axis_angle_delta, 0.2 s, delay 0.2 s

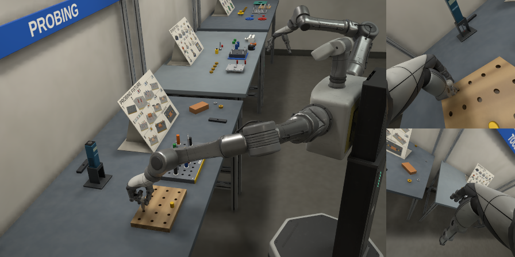R 508 -442 298, 0 0 -100, 100 0 0, 104, tips 9 -10 133, 25 112 135, 7 113 135, -11 113 131. L 502 755 64, 0 0 -100, -93 -37 0, 3, tips 16 -35 134, 18 -62 135, 7 -47 75, -11 -44 67. Base. Camera -357 1549 1000, 53 -70 -48, -81 -58 -5

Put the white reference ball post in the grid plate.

right position: 0.0 -0.1 0.0; rotation: 0.72 -0.69 0.01 0.1
left position: 2.9 -7.0 3.1; rotation: -0.09 0.90 -0.44 0.1; gripper: 0.0; thumb: 0.1 -1.0 -0.3; index: 0.1 1.0 -0.4; middle: 0.0 0.0 -0.3; ring: 0.0 -0.1 -0.4
base: 0.0 0.0 0.0
